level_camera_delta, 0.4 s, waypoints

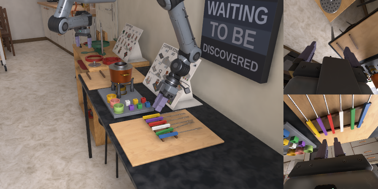R 74 532 1039, -47 86 -17, 31 -2 -95, 23. L -421 438 1837, 0 100 0, 90 0 -44, 94. Base. Camera 633, 0 41 91, 100 -1 0

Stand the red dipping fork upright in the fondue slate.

R515523492500491506500 L500500500 B500500500
